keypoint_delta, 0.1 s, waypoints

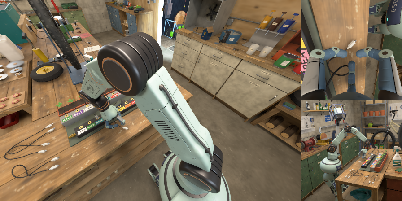R -187 572 274, 35 92 -16, 5 -19 -98, 25, tips 0 -21 132, 18 10 133, -18 10 132. Base. Camera 1510, 0 78 63, 100 0 0

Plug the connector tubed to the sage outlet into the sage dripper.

R500507500509498504511494496t500501500i500500500m499500500 B500500500
